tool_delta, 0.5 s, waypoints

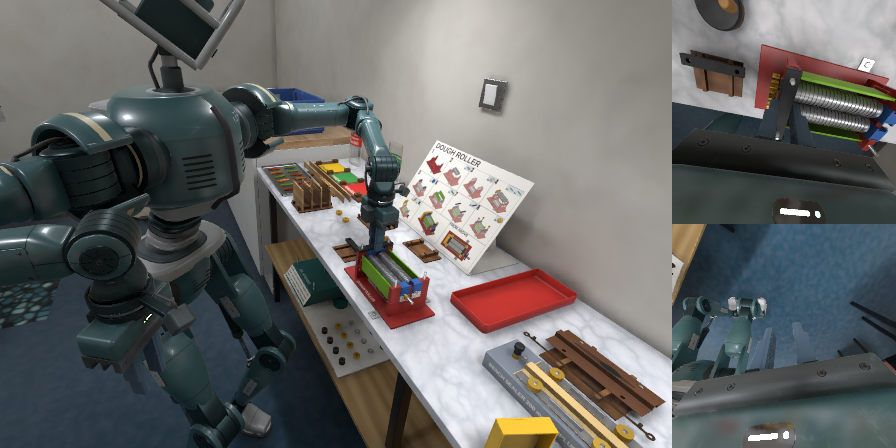R -237 422 332, 1 100 1, -16 1 -99, 25. L 126 493 808, 0 100 0, 42 0 -91, 17. Base. Camera 597, 2 48 88, 100 -4 0

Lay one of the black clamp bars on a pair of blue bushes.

R501500500500500500500 L499500501500500500510 B500500500
